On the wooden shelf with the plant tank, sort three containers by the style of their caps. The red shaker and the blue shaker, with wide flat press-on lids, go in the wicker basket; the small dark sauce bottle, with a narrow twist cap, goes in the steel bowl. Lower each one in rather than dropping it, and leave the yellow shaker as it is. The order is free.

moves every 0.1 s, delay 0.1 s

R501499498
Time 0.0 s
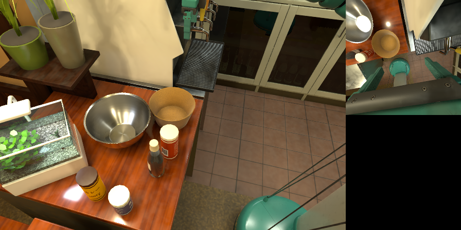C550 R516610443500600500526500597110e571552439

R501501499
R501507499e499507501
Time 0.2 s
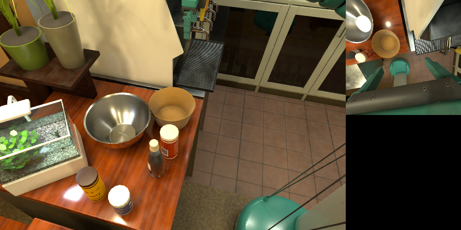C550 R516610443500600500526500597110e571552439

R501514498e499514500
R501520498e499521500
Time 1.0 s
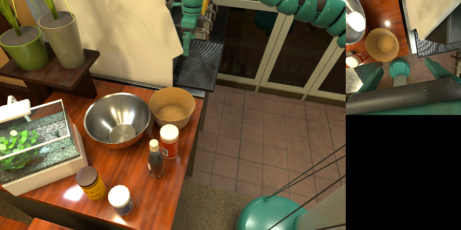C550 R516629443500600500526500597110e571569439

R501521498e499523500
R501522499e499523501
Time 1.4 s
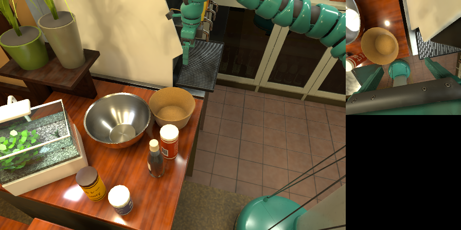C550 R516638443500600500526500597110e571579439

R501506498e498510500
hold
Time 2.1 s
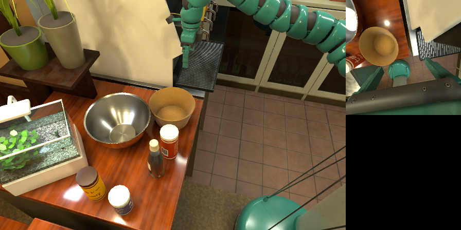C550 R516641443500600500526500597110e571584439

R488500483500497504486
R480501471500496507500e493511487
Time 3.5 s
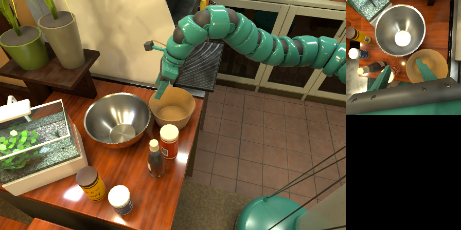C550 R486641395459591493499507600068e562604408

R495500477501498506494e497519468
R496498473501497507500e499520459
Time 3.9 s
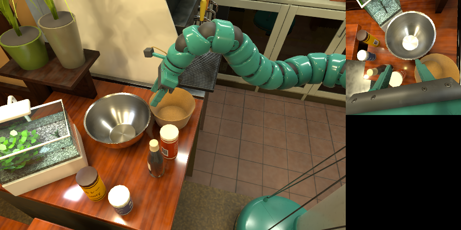C550 R484641385451587491494507600062e561614392

R503500459501496510500e512523438
R508502456502496511500e518521434
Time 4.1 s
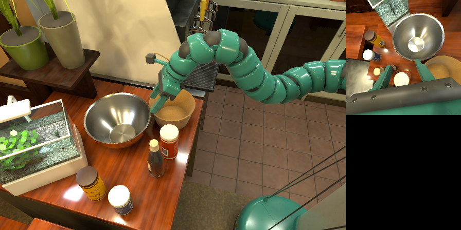C550 R483641377446583489491507599062e563619381

R512506455502496511500e525522434
R516511457503497511500e530520437
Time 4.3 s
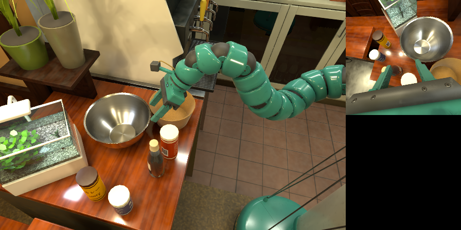C550 R485641368440579487487506599062e566623367

R515512463503498510500e530520447
R512511473503498507500e521520463
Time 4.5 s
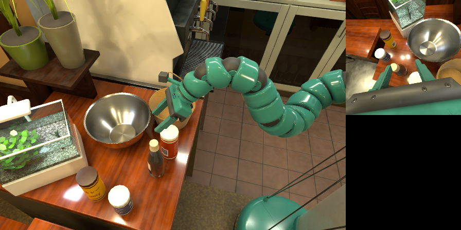C550 R488644359434574486484504599062e573628354

R507507484502499505500e510516479
R503502494
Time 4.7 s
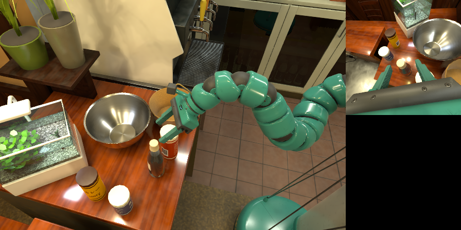C550 R491646353431571486482501598062e578632345

hold
hold
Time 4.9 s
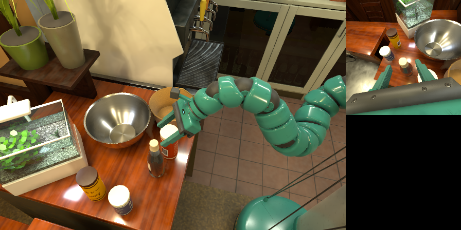C550 R491647352429569487482501598062e579634343

hold
hold
R502498497
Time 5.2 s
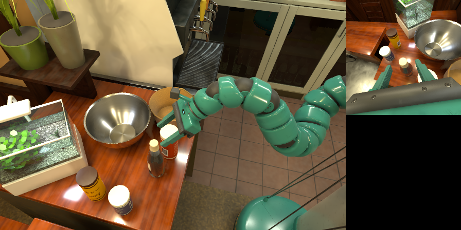C550 R491647352429569487482500598062e579634343

hold
R501498498
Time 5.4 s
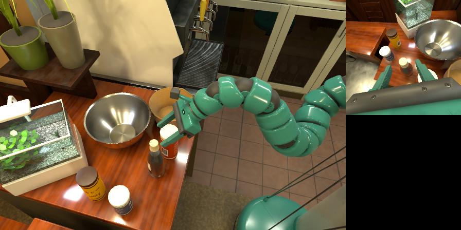C550 R491647352429569487482500598062e579633343

hold
hold
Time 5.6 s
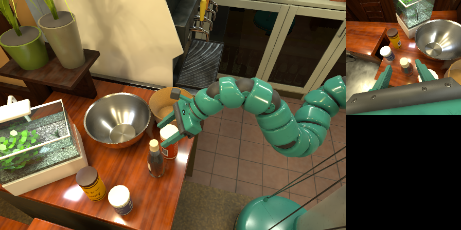C550 R491647351429569487482500598062e579633342

R497506498e495508503
R492514497e493515506
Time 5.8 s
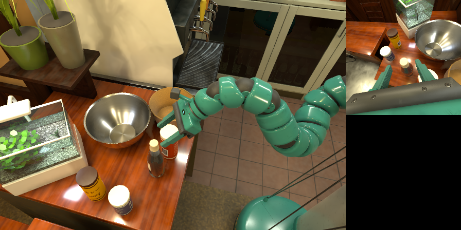C550 R491647351429569487482500598062e579633343

R487522496e490522509
R484525496
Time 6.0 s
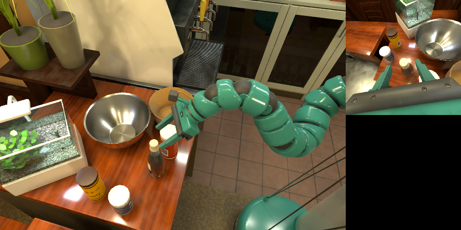C550 R489650351429569487482500598062e578636344

R485523496
R488518497
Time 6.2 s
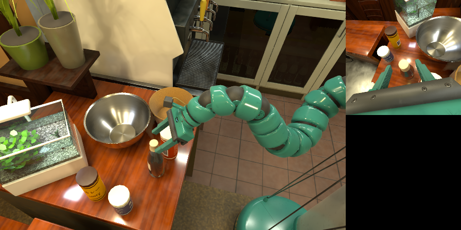C550 R486655350429570487482500598062e576641346

R491515496
R494512496
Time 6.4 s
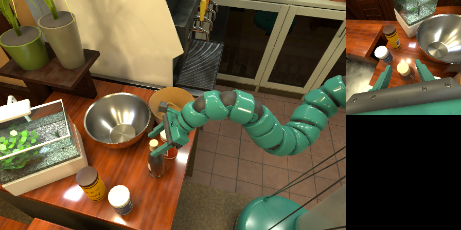C550 R483659350429570487482500598062e574643348

R497506498
hold
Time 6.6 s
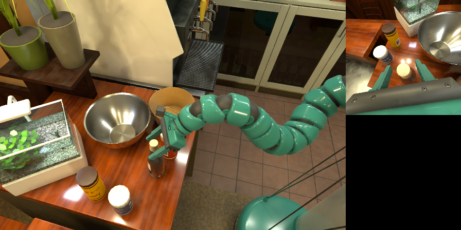C550 R481662349429570487482500598062e574645349

hold
R501500499500500500460
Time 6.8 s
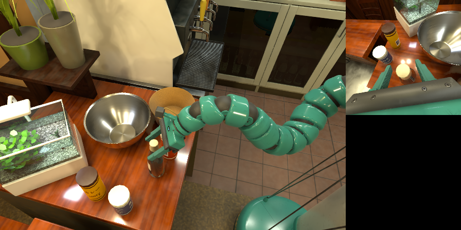C550 R481663349429569487482500598062e574646349

R501500499500500500460
R501499499500500500460
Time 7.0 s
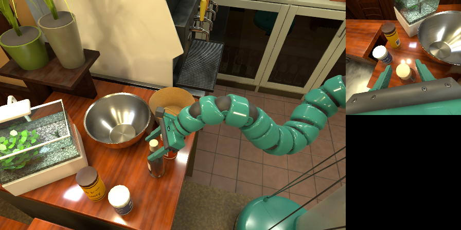C550 R481663349429569487482500598061e574646349

R501499499500500500460
R501499499500500500471
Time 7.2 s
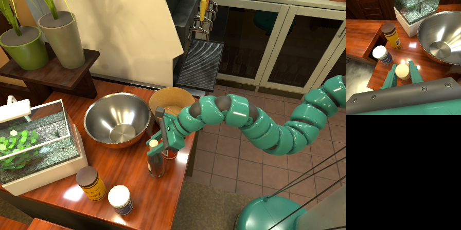C550 R481663349429569487482500598029e574646349

hold
hold
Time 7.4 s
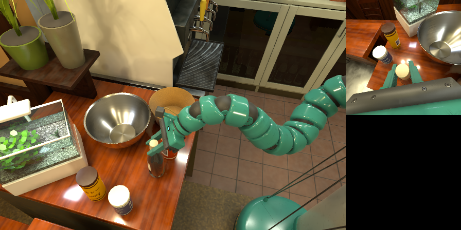C550 R481663349429569487482500598029e574646349

hold
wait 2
R501489499
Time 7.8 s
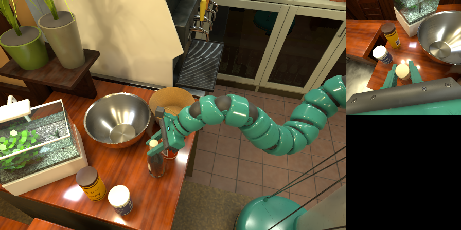C550 R481663349429569487482500598029e574646349

R500476500
R497461504
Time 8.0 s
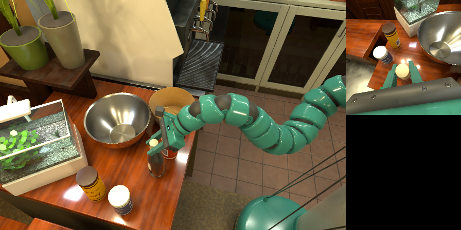C550 R481661349430570487482500598029e574645349

R493450508500501501500
R489447514500503501500
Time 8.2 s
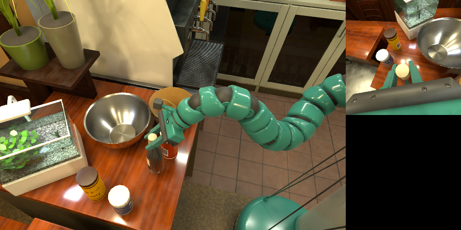C550 R480652350430570487482500598029e571640350

R484447519500503502500
R482450522500503502500
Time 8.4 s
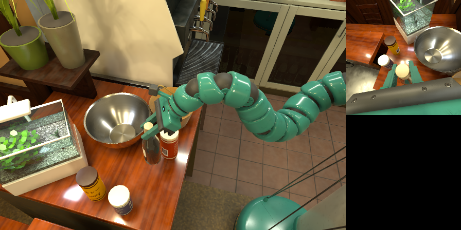C550 R477642353430570489485500599029e566632354

R479453526500504502500
R474464531500505502500
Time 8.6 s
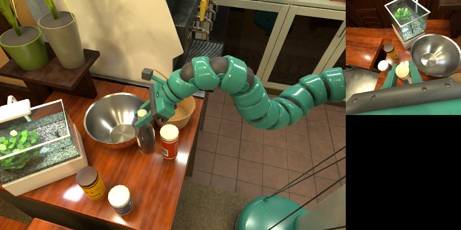C550 R472632358429570491487500599029e561625360

R470476537499506501500
R468489542499507501500
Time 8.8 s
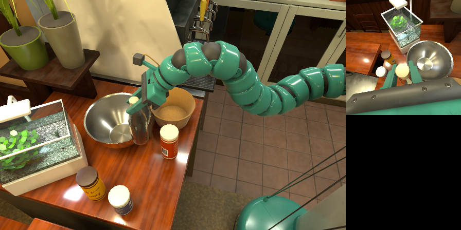C550 R466626365428570494491499600029e556618369

R468497543500507501500
R469500540500507501500
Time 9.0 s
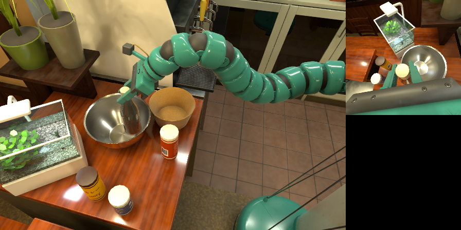C550 R459625374428569498497500600029e551613378

R472500536499506500500
R479499527499505500500
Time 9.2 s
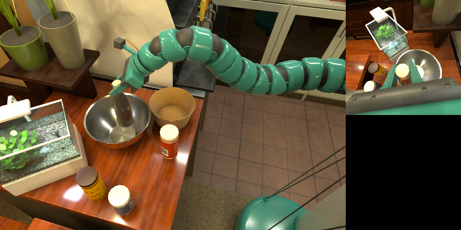C550 R451627382428570502502499600029e547610385

R487498519
R495497508500502501500
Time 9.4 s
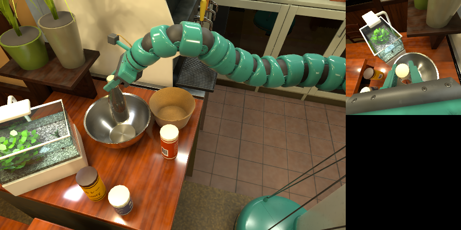C550 R447627388428570503505500600029e544606390

R499495502500501501500
hold
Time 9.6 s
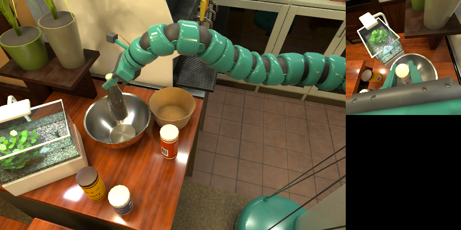C550 R446627390428569504506500600029e543604392

hold
R499508501
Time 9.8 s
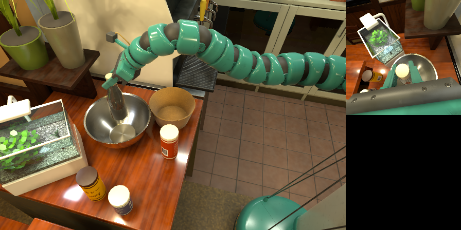C550 R446627390428569504506500600029e543604392

R497521504
R494534507
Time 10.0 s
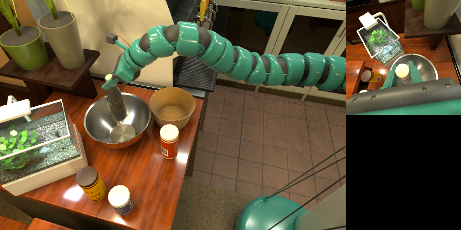C550 R445630390428569504506500600029e543605392

R493542509
R495547507
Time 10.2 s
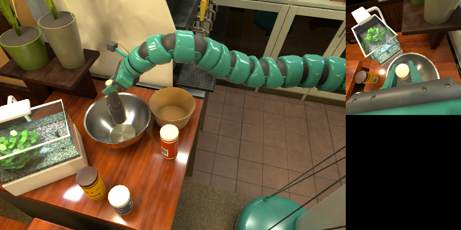C550 R443638392428569504506500600029e543610392

R499547504
R500538500
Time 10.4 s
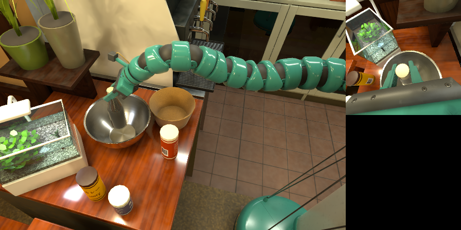C550 R442648394428569504506500600029e543616393

R502527499
R503520498
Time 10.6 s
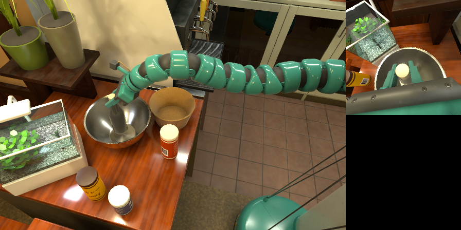C550 R441656394428569504506500600029e543622393

R502513498
R501506498
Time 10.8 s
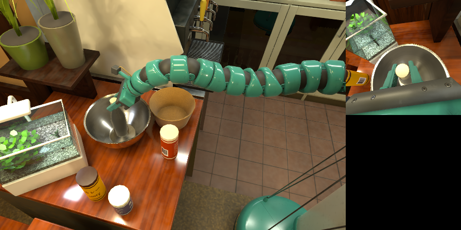C550 R442660394428569504506500600029e543626393

R501502498500500500523
hold
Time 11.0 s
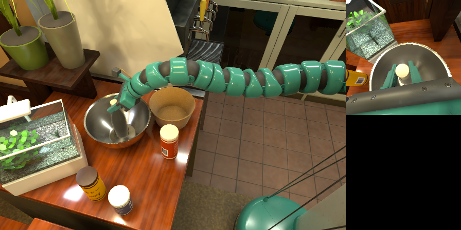C550 R442662394428569504506500600029e543627393

hold
hold
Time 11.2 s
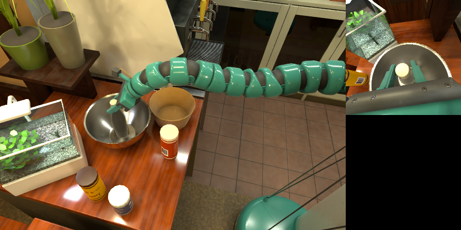C550 R442662394428569504506500600049e543627393

hold
hold
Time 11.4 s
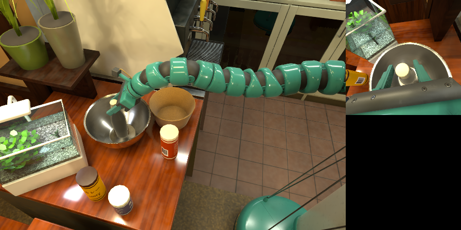C550 R442662394428569504506500600052e543627393

R508492498
R516484497
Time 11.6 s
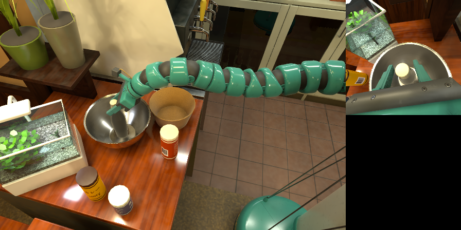C550 R442662394428569504506500600052e543627393

R525479493501499500500e515504495
R533478490501498499508e519504490
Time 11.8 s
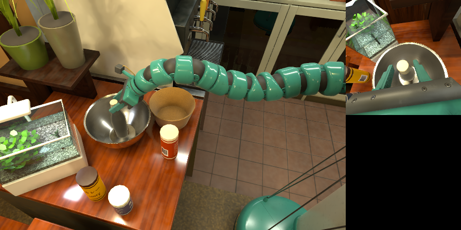C550 R446657394428569504506500600052e545629392

R539480487e521510478
R542489483500498499517e523515469
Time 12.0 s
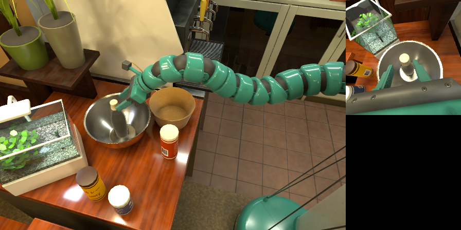C550 R454652392428569503504500600052e550630390

R544495479500497498500
R546501479501497498508
